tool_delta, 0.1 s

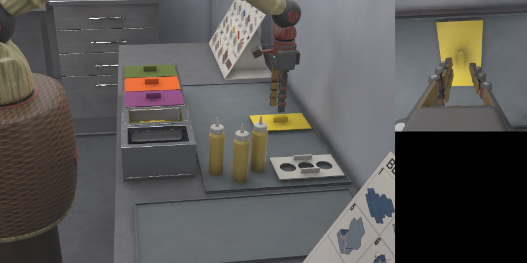R 255 669 1449, 1 100 0, 13 0 -99, 34. Base. Camera 749, 0 47 88, 100 -1 0

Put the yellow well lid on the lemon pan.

R502500504 B500500500
